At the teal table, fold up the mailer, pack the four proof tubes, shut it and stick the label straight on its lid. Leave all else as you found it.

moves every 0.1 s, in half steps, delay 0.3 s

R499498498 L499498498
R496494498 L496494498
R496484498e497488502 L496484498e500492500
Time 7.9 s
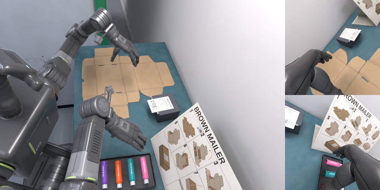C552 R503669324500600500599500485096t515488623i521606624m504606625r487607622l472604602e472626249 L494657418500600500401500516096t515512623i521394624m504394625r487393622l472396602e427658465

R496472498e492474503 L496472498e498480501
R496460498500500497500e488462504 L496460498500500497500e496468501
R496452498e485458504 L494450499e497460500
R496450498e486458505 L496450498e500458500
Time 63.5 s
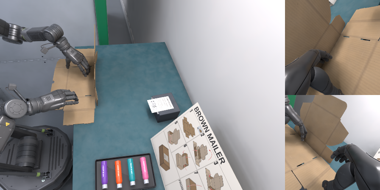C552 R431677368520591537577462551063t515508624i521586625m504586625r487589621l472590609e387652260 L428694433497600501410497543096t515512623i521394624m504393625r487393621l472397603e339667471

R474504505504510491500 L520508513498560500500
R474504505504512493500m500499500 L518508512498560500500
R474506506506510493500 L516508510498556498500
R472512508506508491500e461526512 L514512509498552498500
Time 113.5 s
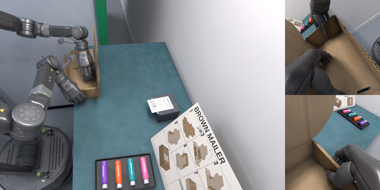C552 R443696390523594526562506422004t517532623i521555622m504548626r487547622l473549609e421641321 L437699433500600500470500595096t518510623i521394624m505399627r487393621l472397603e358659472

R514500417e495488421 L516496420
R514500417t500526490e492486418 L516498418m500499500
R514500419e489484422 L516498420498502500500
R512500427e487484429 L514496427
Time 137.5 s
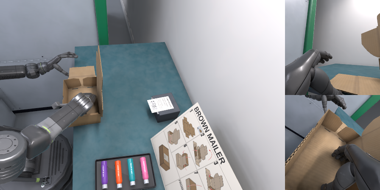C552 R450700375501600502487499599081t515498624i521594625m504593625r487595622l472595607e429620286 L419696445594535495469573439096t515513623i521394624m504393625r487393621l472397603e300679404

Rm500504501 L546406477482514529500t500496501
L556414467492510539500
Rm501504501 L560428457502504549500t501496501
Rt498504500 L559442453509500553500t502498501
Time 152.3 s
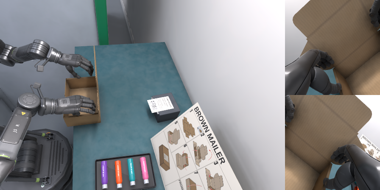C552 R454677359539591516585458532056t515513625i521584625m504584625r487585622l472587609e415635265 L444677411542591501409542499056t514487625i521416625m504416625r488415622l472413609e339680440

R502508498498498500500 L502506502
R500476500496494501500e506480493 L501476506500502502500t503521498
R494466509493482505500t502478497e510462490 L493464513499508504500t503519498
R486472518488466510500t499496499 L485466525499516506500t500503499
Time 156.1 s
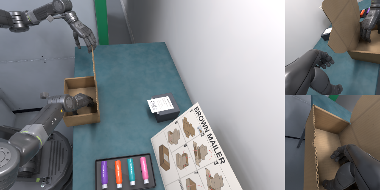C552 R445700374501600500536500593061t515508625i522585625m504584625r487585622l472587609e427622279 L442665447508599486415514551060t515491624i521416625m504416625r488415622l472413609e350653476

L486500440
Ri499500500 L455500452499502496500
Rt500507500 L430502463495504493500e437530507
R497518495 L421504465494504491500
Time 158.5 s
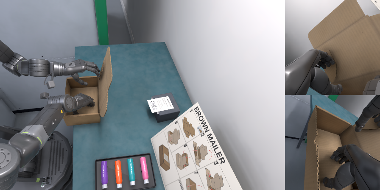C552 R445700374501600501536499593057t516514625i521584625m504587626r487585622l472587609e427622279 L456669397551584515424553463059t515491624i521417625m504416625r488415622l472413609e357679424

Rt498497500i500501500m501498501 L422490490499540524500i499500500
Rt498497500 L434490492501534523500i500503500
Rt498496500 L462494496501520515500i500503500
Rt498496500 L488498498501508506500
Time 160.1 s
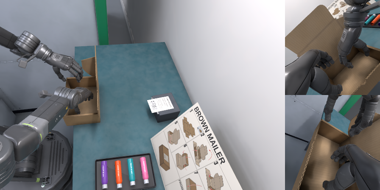C552 R446685373501600500506500600061t514507624i521584625m504584626r487585622l472587609e428608278 L434668393522597496404523516060t515491624i521415625m504416625r488415622l472413609e358671448

R501462406509548504500 L513528499507554514500
R501466406509548504500 L513534499507550514500
R509474410507542504500 L512546500506538511500
R518482414505536503500 L510560502503526507500
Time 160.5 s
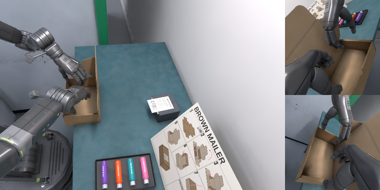C552 R447671360499600505514495599060t515509624i521584625m504584625r487585622l472587609e422602263 L436672393508600497413509549060t515491624i521415625m504416625r488415622l472413609e364665455

R526488415505530503500 L505576503
R530494416506524501500 L504584503500504500500
R534496417506522499500 L504586503
R533498421504520499500e452504466 L504582503
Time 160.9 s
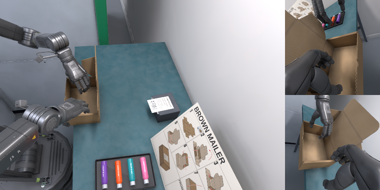C552 R448666344499599511540490591060t515509624i521584625m504584625r487585622l472587609e408600246 L439680393500600500429500570060t515491624i521415625m504416625r488415622l472413609e367662456

R522496445504514501500e470500479 L504558503
R509498477e488498489 L500526502
R502500498500502500500e498500500
Re500500500
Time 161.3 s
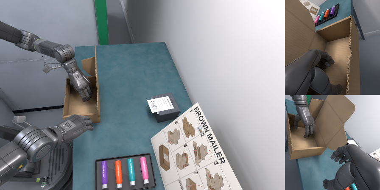C552 R456665325501599516557486581060t515509624i521584625m504584625r487585622l472587609e397602237 L440699393500600500432500573060t515491624i521415625m504416625r488415622l472413609e362666454

R501498504 Lt500498500m500498500
hold
Lm500498501
Li499498501m500498501
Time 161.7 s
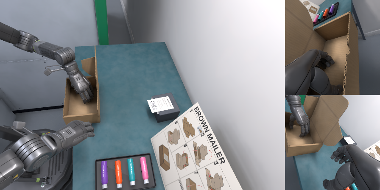C552 R457665322501599517560486579060t515509624i521584625m504584625r487585622l472587609e395602236 L441700393501600500432501573060t515492624i521417625m504417625r488415622l472413609e362666454

hold
R504500503
Lt499497501m500498501
R503500505
Li500497500
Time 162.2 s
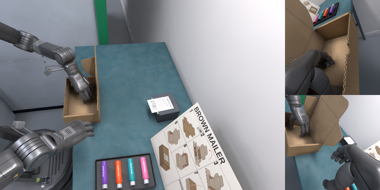C552 R457665322502599517559486579060t515509624i521584625m504584625r487585622l472587609e395602236 L441700393501600499432501573060t515492624i521417626m504416625r488415622l472413609e362666454

hold
Lt500499500i500497499
R519498506 Lt500496500i500500499m500501500
R560498515 Lt500491499i500504499m500502499
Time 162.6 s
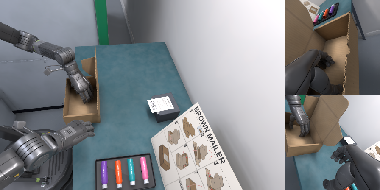C552 R457665322502599517559486579060t515509624i521584625m504584625r487585622l472587609e396602236 L440700393501600500432501573060t515491625i521416626m504416626r488415622l472413609e362666454

R595500526 Lt500488499i500506500m500503499
R605500536e573502560 Lt500490499m500503500
R586500547e567496561 Lt500492500i500502501m500501501
R547498561e552492554 Lt500496500i500501500
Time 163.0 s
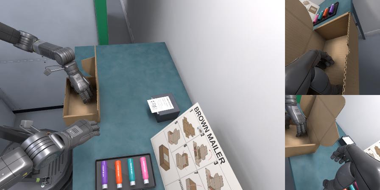C552 R464665323501599517559486579060t515509624i521584625m504584625r487585622l472587609e399602239 L440700393501600500431500573059t515491624i521417625m504416625r488415622l472413609e362666454

R503498566 Lt500497500m500498500
R465498552500500498500 Lt500498500i500499500
R439500530503498496500 Lt500499500
R421500506505496495500
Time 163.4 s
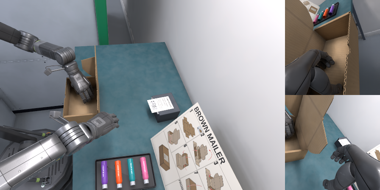C552 R478665334501599517559486579060t515509624i521584625m504585625r487585622l472587609e412601251 L441700393500600500432501573056t515489624i521418625m504419625r488415622l472413609e362666454

R412504502509498494500 Lt499500500
R413506517512500490500
R423508537514506491500 Li499498500
R444506545512514490500e484560489
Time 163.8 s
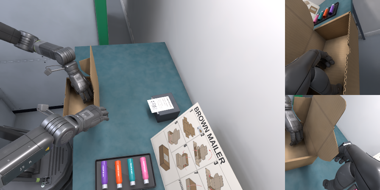C552 R466666339503598519558483580060t515509624i521585625m504585625r487585622l472587609e411600249 L441700393500600500432500573056t515489624i522418625m504417625r488415622l472413609e362666454

R464504548512522490500i502501500e492576500
R476504546510528490500e498578508
R482506556511536488500e512586529 Lt500500501
R489506571511546484500e531600559 Lm500499501
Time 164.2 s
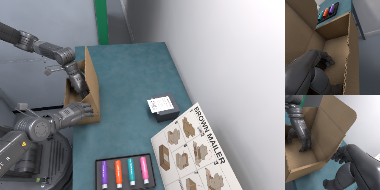C552 R452667345512596527561472574060t515509624i520583625m504585625r487585622l472587609e405606243 L441700393501600500432501573057t515489624i521418625m504417625r488415622l472413609e362666454

R501506582512556482500i501502500e548606594
R512504580510560484500
R521504574507562485500
R529506567502562488500i501503500 Lt500501500
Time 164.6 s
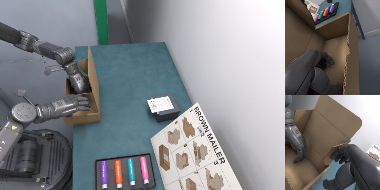C552 R449668354525592529574462556060t515509624i521583625m504585625r487585622l472587609e407623249 L441700393500600500432500573057t515489624i521418625m504417625r488415622l472413609e362666454

R534506562500560488500 L497516504
R537504557500558490500i501503500e521542645
R533504539500544492500
R524502521
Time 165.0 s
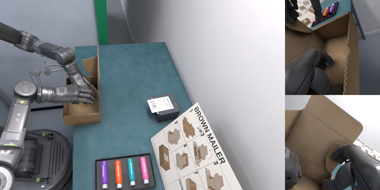C552 R454668369547587518586451515060t515509624i521583625m504585625r487585622l472587609e416642274 L441700393500600500432500573057t515489625i521417625m504417625r488415622l472413609e362666454

R517504506i500504500
R516502501
R495498497497492504500
R457490489498480510500
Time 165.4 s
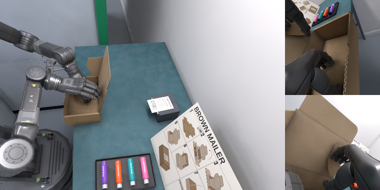C552 R460669376554584506584447494060t515509624i521583625m504585625r487585622l472587609e419648295 L441700393501600500432500573057t515489624i521416625m504417625r488415622l472413609e362666454

R430488483497468516500e497488444
R422488480496464520500e498482440
R425488478492462521500e498478442
R427488479489462524500e497474444
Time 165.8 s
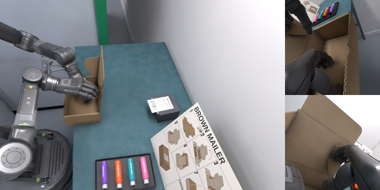C552 R455668375550586510586450502061t515509624i521585625m504585625r487585622l472587609e419647292 L441700393501600500432500573058t515489624i521416625m504417625r488415622l472413609e362666454

R446492485492470519500i500498500
R473496492496484511500
hold
Ri500499500
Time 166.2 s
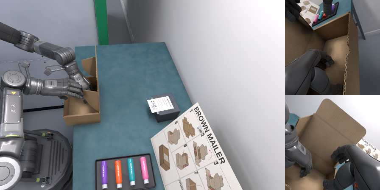C552 R440665371534593516589463527062t515509624i521587625m504585625r487585622l472587609e418643281 L441700393501600500431500573058t515489624i521416625m504417625r488415622l472413609e362666454

hold
hold
hold
R502500500
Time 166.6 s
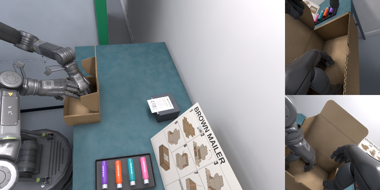C552 R438665370530594517589466531061t515509624i521585625m504585625r487585622l472587609e418642278 L441700393501600500432500573058t515489624i520416625m504417625r488415622l472413609e362666454

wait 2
R500500498498502502500 L495508503t500499500i500502500m500503500r500504500l500502500
R493502496493504513500 L492472500t500491500i500506500m500505500r500509500l500509500
R483502492487506524500 L488430500500502502500t501479497i500512499m500508499
R477502491484506529500 L489392496t502468493i500517498m500510499
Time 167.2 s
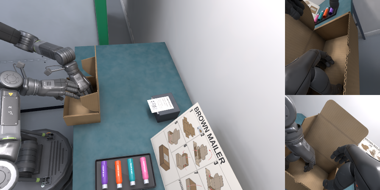C552 R438666370530594517589466531060t515509624i521585625m504585625r487585622l472587609e418642278 L441700393501600500431500573058t515489624i520416625m504417625r488415622l472413609e362666454

R479500485484506527500 L485392493500500500500t503468490i500519497m500512498r500506499l500505500
R493500464488504520500 L481416484498488498500t499508502i501499501m500502501l500503500
R513502437494502511500e488478438 L476450477499474496500t498515506i501498502m500502501r500505500l500504500
R532502415497498504500 L472478470497462495500t498513505m500498501r500505500l500506500
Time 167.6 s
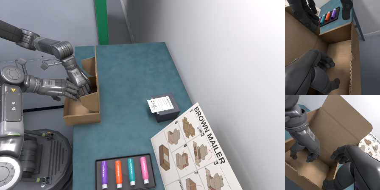C552 R435667368518598508593480530060t515509624i521585625m504585625r487585622l472587609e419641281 L439689393500600500432500573028t516470622i520428624m504425624r488424622l472422609e365664456

R541502402500496498500 L470492465497454493500t501489497i500507498m500503499l500505500
R529500428 L479498475499466496500t500501500i499500500m500501500
R510500469 Lt500494499i499503500m500502500
L498500502t499509503i500497502m500501501
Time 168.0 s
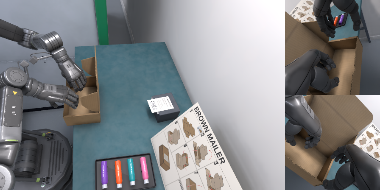C552 R437667358508600502595491529060t515509624i521585625m504585625r487585622l472587609e417637271 L435677389502600499422503562026t515472624i521432625m504429625r488430622l472427609e366664454

Lt500501500i501500500m500500501
R507498487 L494500499498492500500t500507501i500498500m500501500
R537500422501496496500 L474500476497460495500i500499500m500501500
R558502369502492492500 L458504458496436491500
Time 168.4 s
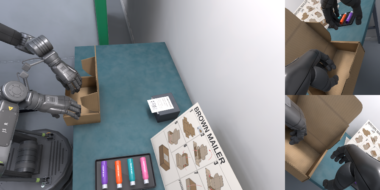C552 R441667348509599503595490530060t515509624i521585625m504585625r487585622l472587609e412634261 L433677386505600499413504549019t515467623i521435625m504431625r488432621l472430609e365667451

R547502381 L463520462496444491500
R524498432503496496500 L478540477497468493500
R510498480 L493564496500486498500
L499566506
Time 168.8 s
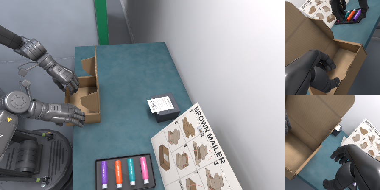C552 R447668336512599503594488533060t515509624i521585625m504585625r487585622l472587609e403629247 L429678383507600498404508528026t515473624i521433625m504432625r488432621l472430609e362672444

R503500507 L501546506
L500516502
hold
hold
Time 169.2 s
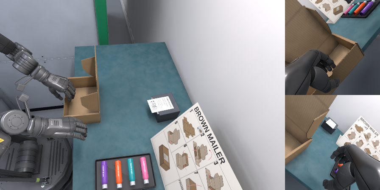C552 R451668327513599505593486535060t515509624i521585625m504585625r487585622l472587609e397624241 L426688379510599499401510513026t515474624i521433625m504432625r488432621l472430609e354676441

hold
hold
hold
R497496505 L499498506
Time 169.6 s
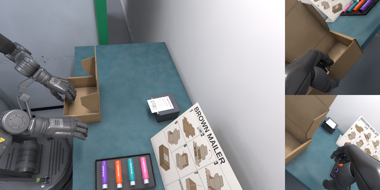C552 R451668327513599505593486534060t515509624i521585625m504585625r487585622l472587609e397624240 L426691380510599499401510513026t515474624i521433625m504432625r488432621l472430609e353677441

L497498505
hold
hold
hold
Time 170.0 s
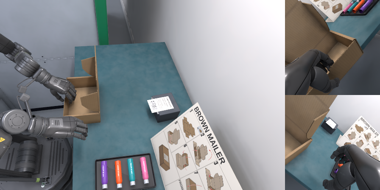C552 R451668327513599505593486534060t515509624i521585625m504585625r487585622l472587609e397624241 L426691380510599499401510513026t515474624i521433625m504432625r488432621l472430609e352677441

Lt500496500i500505500m500505500r500504500l500505500
hold
Li500505500m500505500r500504500l500506500
Lt500497500i500505500m500505500r499504500l500506500
Lt500497500i500505500m500505500r499504500l500506500
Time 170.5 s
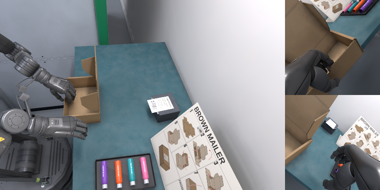C552 R451668327513599505593486534060t515509624i521585625m504585625r487585622l472587609e397624241 L426691380510599499401510513022t515472624i521435626m504435625r488434621l472433609e352677441

Li500506500m500505500r500505500l500506500
Lt500497500i500506500m500505500r500505500l500506500
Lt500497501m500505500r500505500l500506500
Lt500496501i500500499m500505500r500505500
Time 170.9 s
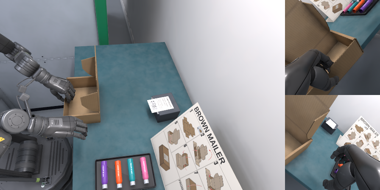C552 R451668327513599505593486534060t515509624i521585625m504585625r487585622l472587609e397624241 L426691380510599499401510513012t515468624i521441626m504441625r487439621l472440609e352677441

Lt500495500m500505500r500505500
Lt499493500i500498500r500504500
Lt500493498i500503500m500501499r500505500l501503500
Lt502482492i499511496m500503497
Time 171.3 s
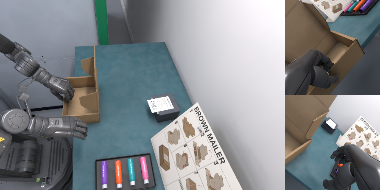C552 R451668327513599505593486534060t515509624i521585625m504585625r487585622l472587609e397624241 L426691380510599499401510513004t516465625i521445625m504447626r487446622l472447610e352677441

Lt504471485i499518493m500508495
Lt504469483i499519491m501509495
Lt503470484i498519491m501509495r500501500
Li497519491m501510495r501505498l500501500
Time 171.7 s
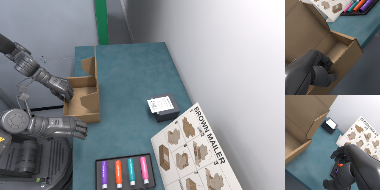C552 R451668327513599505593486534060t515509624i521585625m504585625r487585622l472587609e397624241 L426691380510599499401510513000t516460624i521445625m504449625r487451622l473449610e352677441

hold
Lr501506497
L502498502
L517498506i503520491r500501500
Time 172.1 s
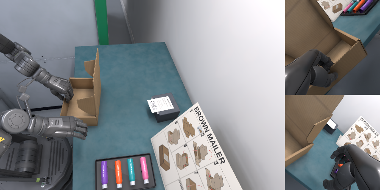C552 R451668327513599505593486534060t515509624i521585625m504585625r487585622l472587609e397624241 L426691380510599499401510513000t516458623i519446625m504449625r487451622l473450610e352677441

L537498508498498500500r500499501
L551496511498496500500
L551498509500496500500t500471485m501508496r500499500
L533498507500496500500
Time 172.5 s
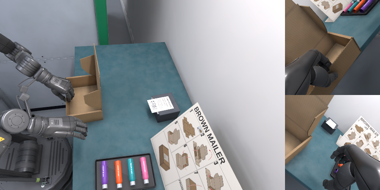C552 R451668327513599505593486534060t515509624i521585625m504585625r487585622l472587609e397624241 L428691380510599499401510513000t517458623i519445625m504450624r488455620l473451610e353676441

hold
R497498504 Lt499471485i497519491r501503499
hold
hold
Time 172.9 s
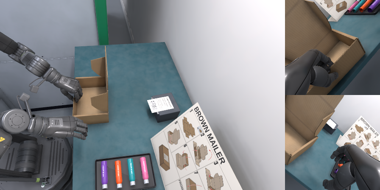C552 R451668327513599505593486534060t515509624i521585625m504585625r487585622l472587609e397624241 L437691381510600499401510511000t518459623i522446625m503450625r487453621l473451610e358675439

hold
hold
L500498500
hold
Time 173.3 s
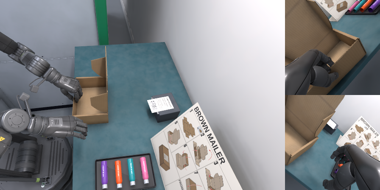C552 R451668327513599505593486534060t515509624i521585625m504585625r487585622l472587609e397624241 L437690382510599499401510510000t518459624i524446625m503450625r488453621l473451610e358675439

Lt497470485
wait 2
Rt500504500i500496500m500496500r500496500l500496500 Lt498483493i497511496m501505498r500501499
Rt501509500i499495500m500498500 Lt500498500i500501500m500501500r500501500
R497500504500502500500t500502500i500498500m500498500r500499499l500499500 Lt500501500i500499500m500499500r500499500l500499500
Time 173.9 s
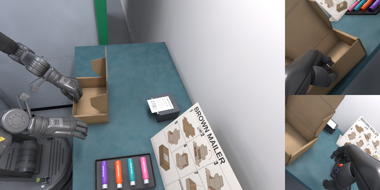C552 R451668327513599505593486534060t515509624i521585625m504585625r487585622l472587609e397624241 L437690381510599499401510510000t518459624i524446625m503450625r488453621l473451610e358675439

Rt500507500i500496500m500497500r500499499l500499500 Lt500501499i501498499m500498499r500498500l500498500
R497500504t500498500i500499500m500498500r500499500 L498500502t499501499i500498499m500498499r500497500l500497500
R499500504 Lt499502500i500497500m500497500r500497500l500496500
Rt500497500i500501500 Lt498508500i500492500m500490500r500489500l500491500
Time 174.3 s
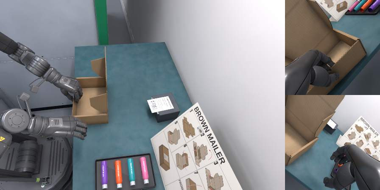C552 R451668327513599505593486534052t515514624i521581625m504582625r487582622l472584609e397625241 L437690381510599499401510510000t519462625i524445626m503449625r488453622l473450609e358675439

R497500504 L500490502t498513500i499487500m500488500r500485500l500481500
R497500504500502500500 L500454500500506500500t498517500i499484500m500484500r500482501l500479500
L500418502500510500500t498518500i498483500m500483501r500483500l500484500
R499500504 L499420533501508496500i498489500m500484501l500487499e529476528
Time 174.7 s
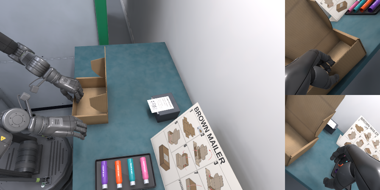C552 R451668328513599505593486534051t515514624i521580625m504580625r487581622l472583609e397625241 L437691381510599499401510510011t518466624i524439625m503442624r488445621l473443610e358675439

L501446572499504494500r500489500l500491500e500476559
L502472609499500494500i499499500r500492500
R497498505 L501484623497498493500r500495500l500498500
R497498504500502500500 L502490629498496491500i499500500
